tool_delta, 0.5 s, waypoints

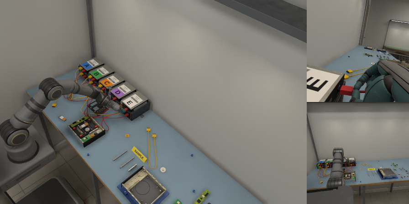R -63 1120 992, 64 74 20, 55 -26 -79, 0, tips 13 31 90, 16 41 91, 6 38 53. Base. Camera 1203, 7 72 70, 99 -10 0

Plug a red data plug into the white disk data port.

R499509503500501500500t502508496i502492495m500500501 B500500500
